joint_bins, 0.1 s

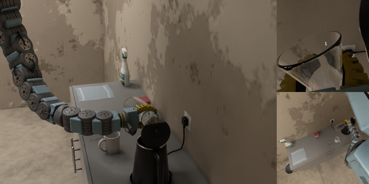R joints 44 10 7 14 105 -18 -11, 695 -407 285, 100 5 0, 1 -14 -99, 20. Torso joints 486. Base. Camera 288 -1562 929, 25 88 -40, 96 -27 0

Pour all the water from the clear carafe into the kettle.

128 128 128 128 128 128 132 31 128 128 128 128
